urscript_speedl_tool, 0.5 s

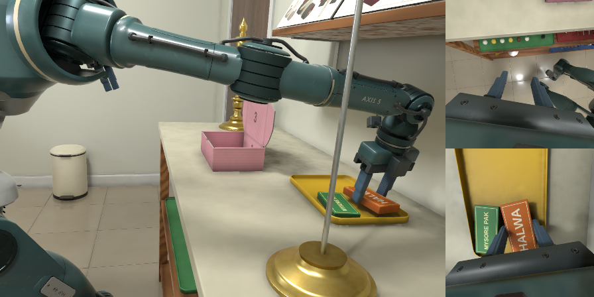R 327 264 686, -9 97 24, 94 1 33, 51. L -362 116 1164, 38 92 -2, -10 2 -100, 49. Base. Camera 1096, 1 25 97, 100 -6 0

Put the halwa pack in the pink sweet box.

speedl(in_tool([0.094, -0.097, -0.049, -0.01, 0.00, 0.05]), a=5) # right
rq_move(142) # right
speedl(in_tool([0.000, 0.000, 0.000, 0.00, 0.00, 0.00]), a=5) # left
rq_move(140) # left
set_base([0.000, 0.000, 0.000])
